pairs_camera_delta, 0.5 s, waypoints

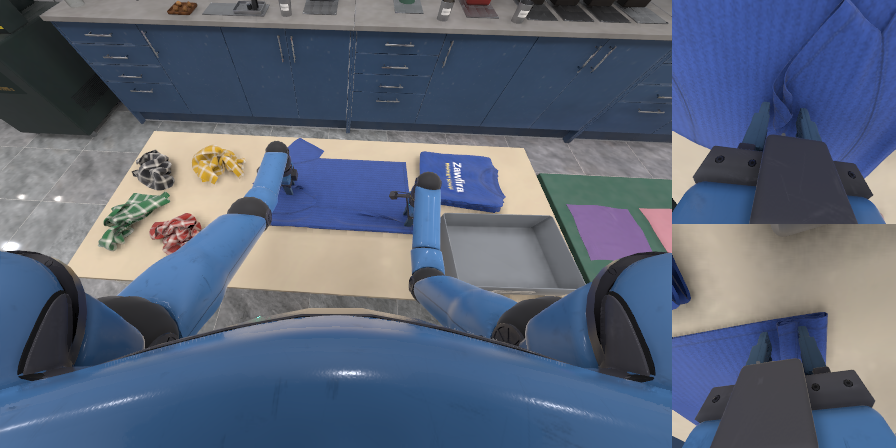R 288 -22 901, 0 47 88, -6 88 -47, 41. L -198 -158 973, 1 39 92, -7 92 -39, 40. Base. Head 0 62. Camera 810, 0 -47 -88

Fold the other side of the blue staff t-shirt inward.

R: position x=+5 y=-61 z=+27 | L: position x=+4 y=-56 z=+21 rotation rx=+16.9 ry=+0.8 rz=-0.7 | base forward=+0 left=+0 turn_left=+0.0
